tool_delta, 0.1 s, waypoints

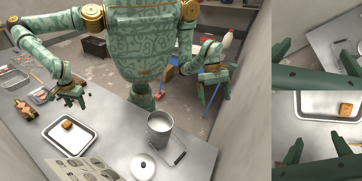R -301 497 463, 1 100 1, -97 1 24, 62. L 331 429 422, 14 82 -55, -97 1 -23, 110. Base. Camera 699, -2 66 75, 100 2 0

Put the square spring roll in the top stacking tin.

R502569528499499517500 L500500500 B500500500
